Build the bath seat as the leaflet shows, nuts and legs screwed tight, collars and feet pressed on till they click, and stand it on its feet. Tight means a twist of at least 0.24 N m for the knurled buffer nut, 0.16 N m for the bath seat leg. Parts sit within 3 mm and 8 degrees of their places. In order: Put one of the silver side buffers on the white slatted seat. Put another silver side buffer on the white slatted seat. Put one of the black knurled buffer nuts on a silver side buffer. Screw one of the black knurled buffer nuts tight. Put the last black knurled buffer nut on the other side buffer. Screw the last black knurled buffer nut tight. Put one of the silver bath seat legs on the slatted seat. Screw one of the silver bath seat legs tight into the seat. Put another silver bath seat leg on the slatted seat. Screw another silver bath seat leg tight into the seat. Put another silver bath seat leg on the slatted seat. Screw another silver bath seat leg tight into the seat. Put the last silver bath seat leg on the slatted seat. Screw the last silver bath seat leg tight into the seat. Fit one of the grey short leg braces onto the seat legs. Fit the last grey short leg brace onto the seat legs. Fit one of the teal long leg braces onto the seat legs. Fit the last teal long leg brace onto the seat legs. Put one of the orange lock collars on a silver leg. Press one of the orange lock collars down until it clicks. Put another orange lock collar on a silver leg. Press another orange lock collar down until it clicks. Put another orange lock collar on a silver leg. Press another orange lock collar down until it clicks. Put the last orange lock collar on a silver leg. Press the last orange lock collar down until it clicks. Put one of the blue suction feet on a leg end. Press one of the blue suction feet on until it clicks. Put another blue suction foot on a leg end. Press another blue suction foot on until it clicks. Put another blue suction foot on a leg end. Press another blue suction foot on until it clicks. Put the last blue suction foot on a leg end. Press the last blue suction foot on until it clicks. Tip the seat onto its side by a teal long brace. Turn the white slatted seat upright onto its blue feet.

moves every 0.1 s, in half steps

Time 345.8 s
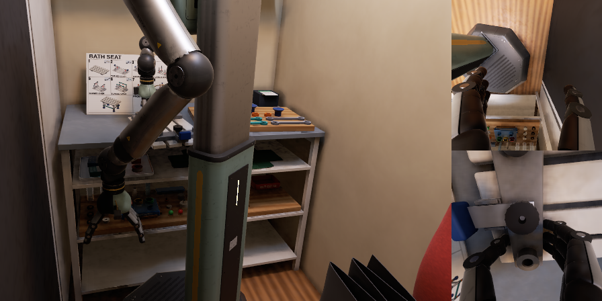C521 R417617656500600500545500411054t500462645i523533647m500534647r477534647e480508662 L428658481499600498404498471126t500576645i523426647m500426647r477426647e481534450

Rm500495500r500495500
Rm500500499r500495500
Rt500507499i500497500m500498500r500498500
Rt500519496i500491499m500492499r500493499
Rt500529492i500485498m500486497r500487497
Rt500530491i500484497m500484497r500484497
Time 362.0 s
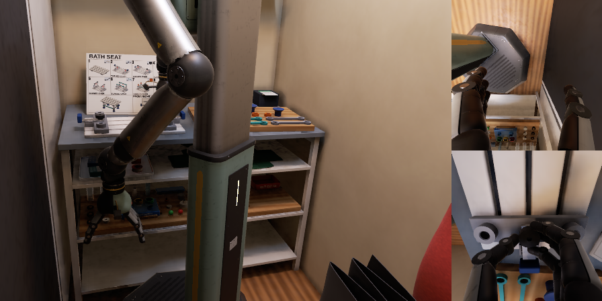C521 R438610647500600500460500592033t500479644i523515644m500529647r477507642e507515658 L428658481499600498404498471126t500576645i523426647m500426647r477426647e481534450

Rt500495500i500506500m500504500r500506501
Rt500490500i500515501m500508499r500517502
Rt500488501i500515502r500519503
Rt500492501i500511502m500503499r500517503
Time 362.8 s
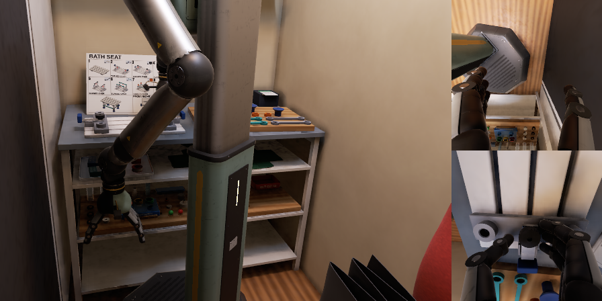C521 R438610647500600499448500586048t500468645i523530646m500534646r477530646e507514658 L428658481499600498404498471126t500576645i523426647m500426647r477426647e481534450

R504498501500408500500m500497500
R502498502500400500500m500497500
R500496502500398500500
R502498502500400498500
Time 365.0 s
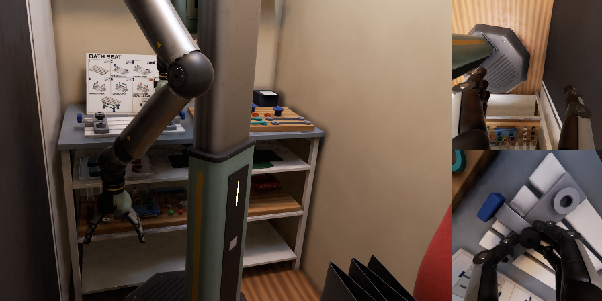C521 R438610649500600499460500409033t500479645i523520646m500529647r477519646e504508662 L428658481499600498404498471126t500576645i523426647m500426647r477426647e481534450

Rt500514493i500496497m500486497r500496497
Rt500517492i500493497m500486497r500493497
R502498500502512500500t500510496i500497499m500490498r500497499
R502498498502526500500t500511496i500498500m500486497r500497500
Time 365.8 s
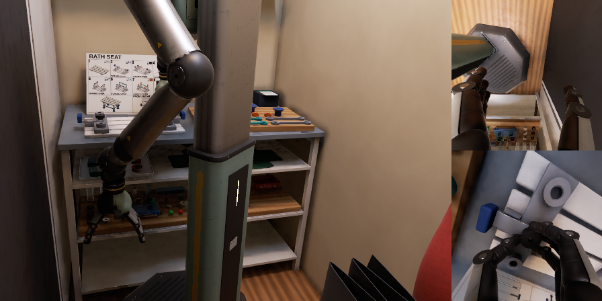C521 R439610649500600500435500424030t500482643i523512643m500529647r477513644e505509662 L428658481499600498404498471126t500576645i523426647m500426647r477426647e481534450

R500498498502524500500t500522490i500495499m500477494r500493498
R500498498502516500500t500523489i500495499m500475493r500493497
R500498498500514500500
R500498498500512500500
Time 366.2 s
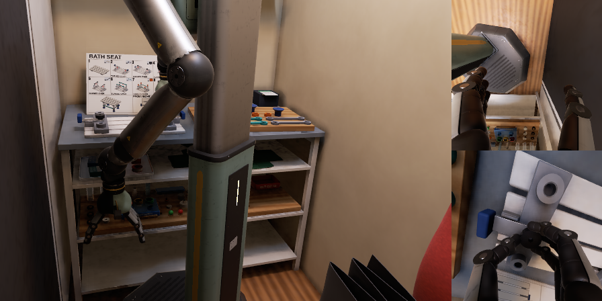C521 R439610649500600499427499432029t500482643i523510643m500529647r477512644e505509661 L428658481499600498404498471126t500576645i523426647m500426647r477426647e481534450

R500498498502512500500
R498498498502512500500
R498498498500512500500
R500498498500498500500
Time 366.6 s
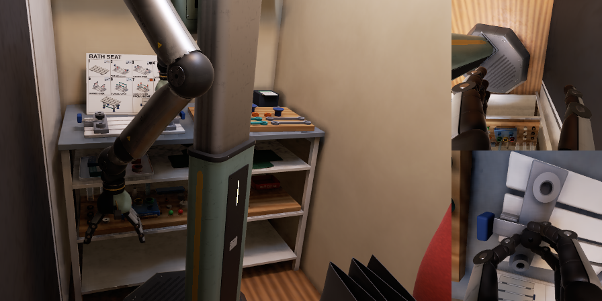C521 R439610649500600499423499437029t500482643i523510643m500529647r477512644e505509661 L428658481499600498404498471126t500576645i523426647m500426647r477426647e481534450

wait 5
Rt500516493i500498499m500481495r500496498
Rt500505499i500499500m500494500r500499500
Rt500499500i500501500m500501500r500501500
hold
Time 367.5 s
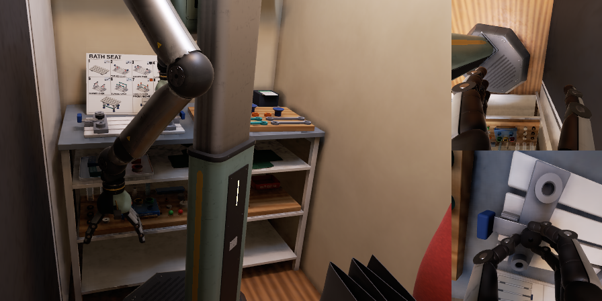C521 R439610649500600499424499435032t500481644i523511644m500531648r477513644e505509661 L428658481499600498404498471126t500576645i523426647m500426647r477426647e481534450

Ri500501500m500501500r500501500
Rt500499500i500501500r500501500
Rt500497500i500504500m500503500r500504500
Rt500491500i500513501m500506499r500513501
Rt500486501i500520503m500510499r500520502
Rt500489501i500521503m500506500r500521502
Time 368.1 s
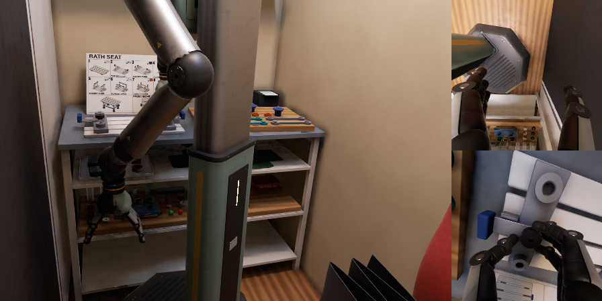C521 R439610649500600499424500435045t500474644i523521645m500537647r477523645e505509661 L428658481499600498404498471126t500576645i523426647m500426647r477426647e481534450

Ri500511502m500502500r500510502
Rm500498500r500502501
Rt500498500m500496499r500498500
Rm500496500
Rm500496500
Rm500497500
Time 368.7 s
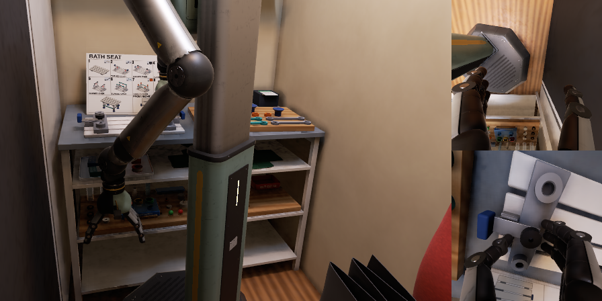C521 R439610649500600499424500435051t500467645i523532647m500536647r477532646e505509661 L428658481499600498404498471126t500576645i523426647m500426647r477426647e481534450

R502492498m500497500
R502470498502500500500m500497500
R502448502502496500500
R514428522502480500500
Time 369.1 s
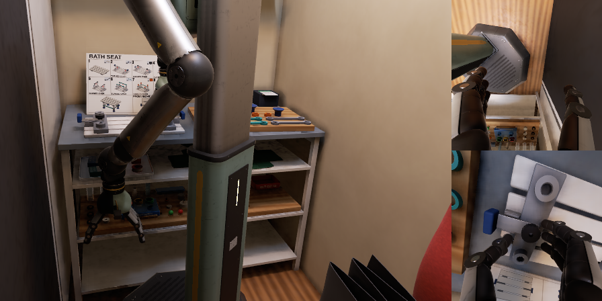C521 R439604649500600500425500434048t500467645i523532647m500533647r477532646e506507662 L428658481499600498404498471126t500576645i523426647m500426647r477426647e481534450

R531418546500462500500e531432519
R547424570500444498500e545420517
R558434588500430498500e556424508
R564442597498422498500
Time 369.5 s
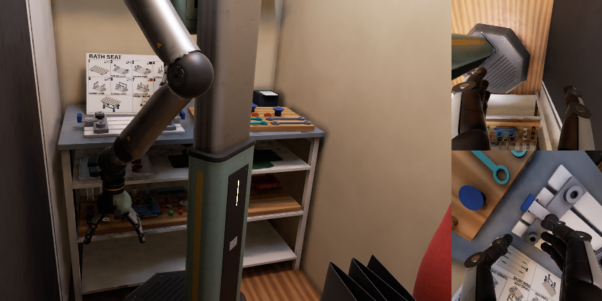C521 R448588664500600501456501410048t500467645i523532647m500532647r477532646e516491666 L428658481499600498404498471126t500576645i523426647m500426647r477426647e481534450

R566448601498420498500
R564452599500420498500
R564454597500420500500
R566456601500416500500
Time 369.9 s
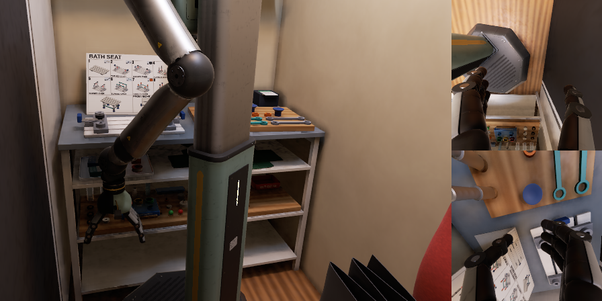C521 R462578687500600500516500401048t500467645i523532647m500532647r477532646e526479664 L428658481499600498404498471126t500576645i523426647m500426647r477426647e481534450

R564460599500418498500
R559470592500424498500
R553484581500434500500
R537504555500454500500
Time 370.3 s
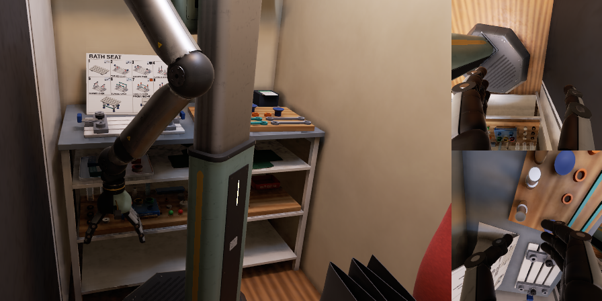C521 R475572708500600500566500425048t500467645i523532647m500532647r477532646e528477663 L428658481499600498404498471126t500576645i523426647m500426647r477426647e481534450

R521516531502472498500
R508512511502486498500
R502502500502496500500
hold
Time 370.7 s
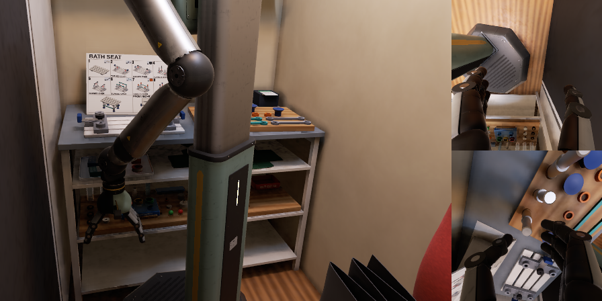C521 R478574712500600500576500435048t500467645i523532647m500532647r477532646e527478664 L428658481499600498404498471126t500576645i523426647m500426647r477426647e481534450

hold
R500520498t500502500i500498500m500498500r500498500
R498544498t500503500r500499500
R495566497t500508498i500496499m500495499r500496499
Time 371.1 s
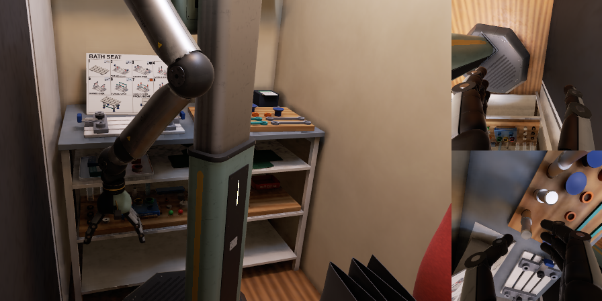C521 R478579712500600500576500435046t500468645i523531647m500531647r477531646e526480664 L428658481499600498404498471126t500576645i523426647m500426647r477426647e481534450

R498576498t500501500i500499500m500499500r500499500
R500572498
R500560498
R502544498
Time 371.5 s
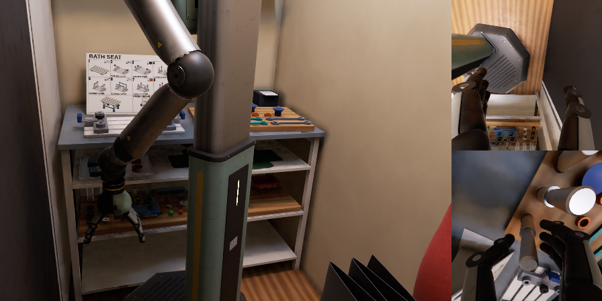C521 R477595712500600500576500435043t500469645i523530646m500530647r477530646e521487665 L428658481499600498404498471126t500576645i523426647m500426647r477426647e481534450

R501530496
R500514498
hold
hold
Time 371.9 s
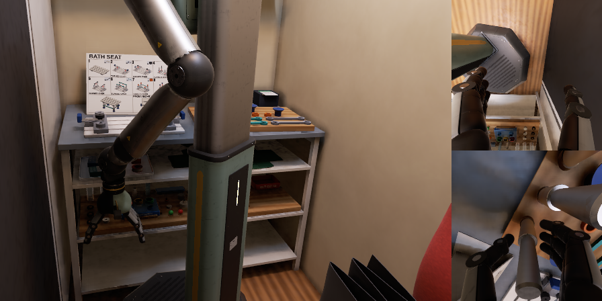C521 R477600712500600500576500435043t500469645i523530646m500530647r477530646e520489665 L428658481499600498404498471126t500576645i523426647m500426647r477426647e481534450

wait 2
Rt500501500i500498500m500498500r500499500
Rt500505500i500495500m500495500r500495500
Rt500508500i500492500m500491500r500492500
Rt500511500i500489500m500489500r500489500
Rt500512500i500488500m500489500r500489500
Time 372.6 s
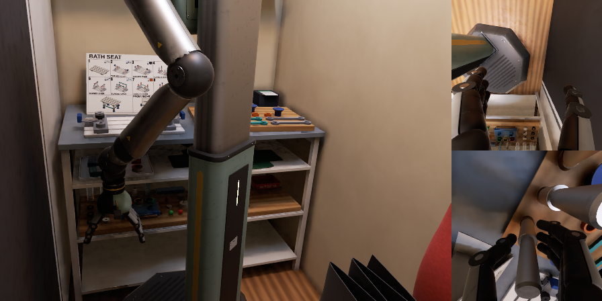C521 R477599712500600500576500435030t500475645i523524647m500523647r477524646e520489665 L428658481499600498404498471126t500576645i523426647m500426647r477426647e481534450

Rt500500499i500501500m500500499r500501500
Rt500502498i500502499m500498498r500502499
Rt500505497i500502499m500495497r500502499
R500496498t500507497r500499499
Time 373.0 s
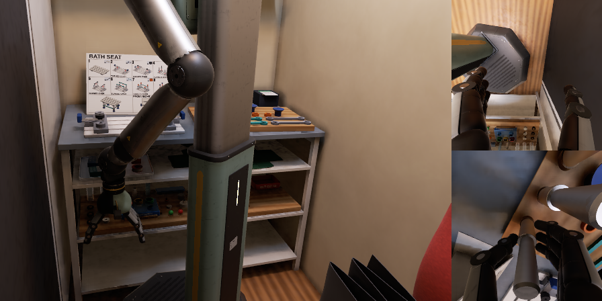C521 R477600712500600500576500435028t500477644i523521646m500523646r477522646e520489665 L428658481499600498404498471126t500576645i523426647m500426647r477426647e481534450

R499482496t500509497i500496499m500493498r500496499
R499466496t500508498
R502460498t500507499m500492499
R502466498m500490498
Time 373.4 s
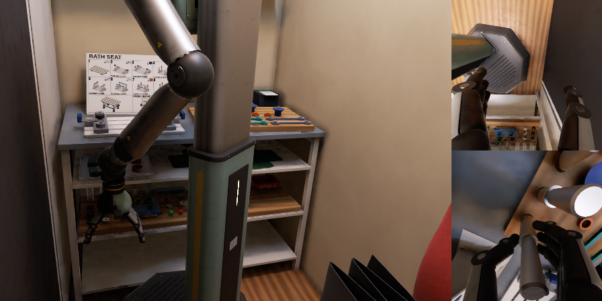C521 R477594712500600501576500435027t500480643i523518645m500524647r477518645e522487665 L428658481499600498404498471126t500576645i523426647m500426647r477426647e481534450

R500478498i500499500r500499500
Rt500506498i500498500m500488497r500498500
Rt500507498
hold
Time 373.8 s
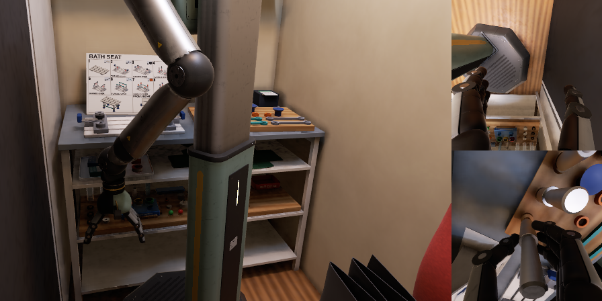C521 R477592712500600501576500435026t500480644i523517645m500524647r477517645e522485665 L428658481499600498404498471126t500576645i523426647m500426647r477426647e481534450

R499494496i500499500r500499500
R490480489498496500500
R475464482498492500500
R446460466500484500500
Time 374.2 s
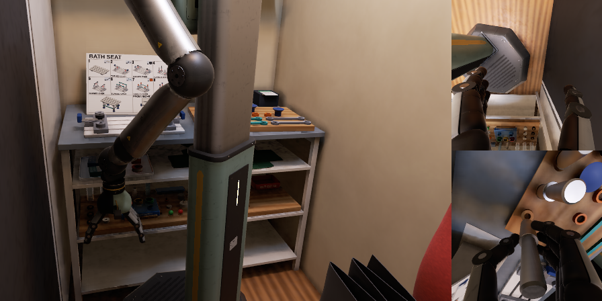C521 R475588710500600500578500437026t500480644i523516645m500524647r477516645e522484665 L428658481499600498404498471126t500576645i523426647m500426647r477426647e481534450

R417466448500474500500
R397476437500468500500
R388486432500466500500e447522512
R390494432500464500500e437526512
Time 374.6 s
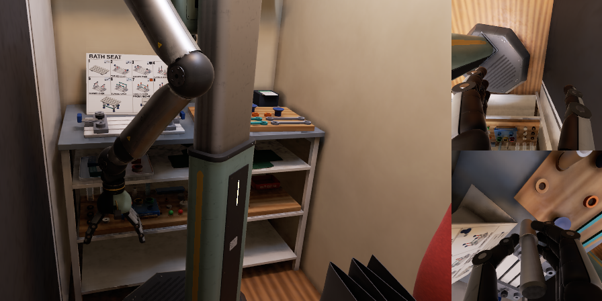C521 R454583698500600500590500456026t500480644i523516645m500524647r477516645e515487667 L428658481499600498404498471126t500576645i523426647m500426647r477426647e481534450

R388496432498464500500e429522511
R386498429498464500500e415506513
R386496429500464500500e409490512
R386494429500464500500e402484507
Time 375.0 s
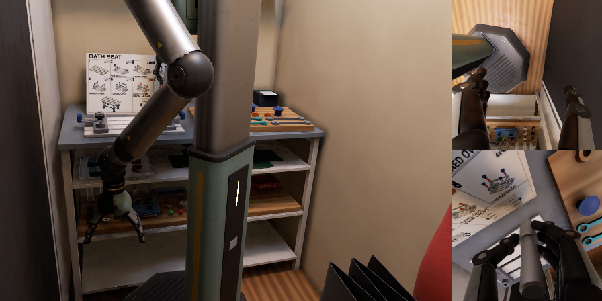C521 R429583683500600499598500482026t500480644i523516645m500524647r477516645e497489669 L428658481499600498404498471126t500576645i523426647m500426647r477426647e481534450

R390496430500466500500e397478502
R388496430500466502500e392480494
R390496432500466502500i500499500m500487496r500499500e388486485
R388496430500464500500e387486475
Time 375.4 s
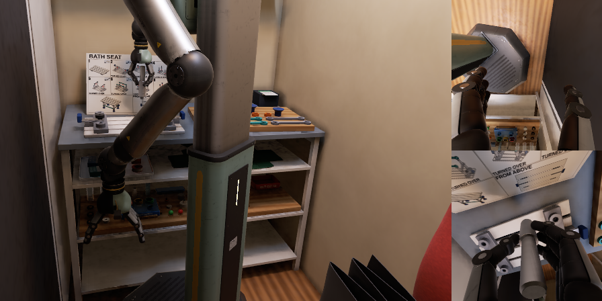C521 R405583667500600499600501509026t500480644i523516645m500524647r477516645e473485668 L428658481499600498404498471126t500576645i523426647m500426647r477426647e481534450

R390496430502464500500e385494465
R388498430500464502500
R390502432500466502500
R401510436500468500500
